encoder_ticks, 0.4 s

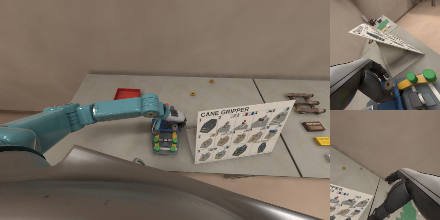R joints 94 70 -44 112 82 -103 36, 426 -362 1298, 0 0 -100, 100 0 0, 96, tips 15 -12 123, 21 106 124, 4 106 125. L joints 41 34 -69 113 39 -59 11, 371 37 878, 0 2 -100, -50 87 2, 36, tips 15 -21 124, 24 -72 125, 6 -72 125. Torso joints 383. Base. Head 15 57. Camera 111 18 1426, 52 14 -84, 26 -97 0
3113,2840,1542,3323,2982,870,2462,96,15,-12,123,21,106,124,4,106,125,2510,2430,1262,3330,2492,1381,2168,36,15,-21,124,24,-72,125,6,-72,125,383,0,0,2048,2220,2701

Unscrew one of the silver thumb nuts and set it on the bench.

3113,2841,1542,3322,2983,871,2462,96,15,-12,123,21,106,124,4,106,125,2684,2376,1170,3109,3026,1347,1417,35,15,-21,125,24,-72,126,6,-72,125,383,0,0,2048,2219,2700
